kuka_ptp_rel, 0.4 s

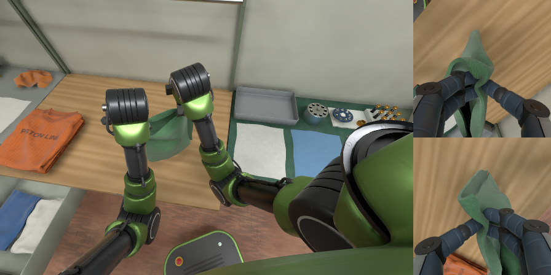R joints -18 25 130 -12 -103 -167, 553 -90 1117, 22 8 -97, -98 3 -22, 0, tips 0 -8 142, 12 10 144, -12 8 145. L joints -29 25 129 -31 -105 -158, 531 47 1117, 24 -3 -97, 95 22 22, 0, tips 0 8 142, 12 -10 145, -12 -9 144. Torso joints 608. Base. Head -20 56. Camera 101 -25 1602, 52 -19 -83, -34 -94 0

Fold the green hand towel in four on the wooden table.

R: PTP_REL {A1 -0.11, A2 3.86, A3 0.75, A4 -1.39, A5 -4.75, A6 -1.17}
R: GRIP(0.3)
L: PTP_REL {A1 -0.10, A2 3.91, A3 0.29, A4 0.15, A5 -3.44, A6 -2.54}
